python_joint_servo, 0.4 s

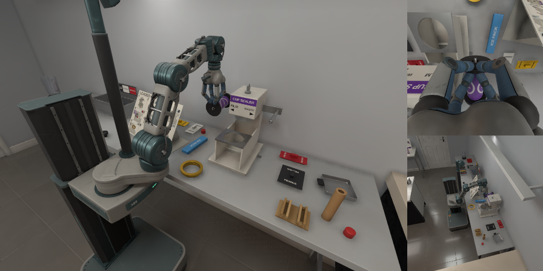R joints -39 -46 21 58 2 97 -52, 227 521 316, 0 7 -100, -71 71 5, 14, tips 0 -17 156, 17 0 156, 0 16 156, -16 0 157. Torso joints 592. Base. Camera 637 -287 647, -43 74 -52, 86 51 2
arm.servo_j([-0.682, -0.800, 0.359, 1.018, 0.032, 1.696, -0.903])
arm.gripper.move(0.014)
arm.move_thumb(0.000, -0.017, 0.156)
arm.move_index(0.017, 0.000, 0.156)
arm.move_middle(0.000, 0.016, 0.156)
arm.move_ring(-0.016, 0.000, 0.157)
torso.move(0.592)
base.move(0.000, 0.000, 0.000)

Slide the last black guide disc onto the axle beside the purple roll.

arm.servo_j([-0.745, -0.717, 0.427, 0.916, 0.011, 1.777, -0.902])
arm.gripper.move(0.000)
arm.move_thumb(0.000, -0.003, 0.150)
arm.move_index(-0.002, -0.002, 0.145)
arm.move_middle(-0.002, -0.003, 0.145)
arm.move_ring(0.005, -0.002, 0.144)
